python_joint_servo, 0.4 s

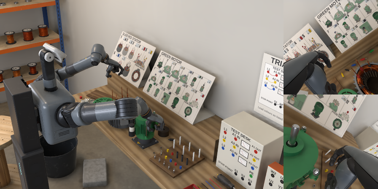R joints 108 80 -125 131 48 -58 107, 547 -223 144, -1 -1 -100, 95 -32 -1, 8, tips 17 29 108, 25 64 109, 6 44 75, -13 40 67. L joints 34 62 -12 128 53 -100 52, 546 259 290, 0 0 -100, -99 -11 0, 28, tips 17 -16 108, 27 -78 109, 6 -44 75, -13 -40 66. Torso joints 610. Base. Camera -402 -1595 1292, 46 74 -48, 85 -53 0
right.servo_j([1.879, 1.394, -2.178, 2.287, 0.832, -1.020, 1.859])
right.gripper.move(0.008)
right.move_thumb(0.017, 0.029, 0.108)
right.move_index(0.025, 0.064, 0.109)
right.move_middle(0.006, 0.044, 0.075)
right.move_ring(-0.013, 0.040, 0.067)
left.servo_j([0.600, 1.075, -0.213, 2.228, 0.925, -1.752, 0.907])
left.gripper.move(0.028)
left.move_thumb(0.017, -0.016, 0.108)
left.move_index(0.027, -0.078, 0.109)
left.move_middle(0.006, -0.044, 0.075)
left.move_ring(-0.013, -0.040, 0.066)
torso.move(0.610)
base.move(0.000, 0.000, 0.000)

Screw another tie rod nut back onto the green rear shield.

right.servo_j([1.556, 1.445, -2.174, 2.160, 0.414, -0.633, 1.672])
right.move_middle(0.006, 0.044, 0.074)
left.servo_j([0.600, 1.075, -0.215, 2.228, 0.923, -1.751, 0.907])
left.gripper.move(0.029)
left.move_middle(0.006, -0.044, 0.074)
left.move_ring(-0.013, -0.041, 0.066)
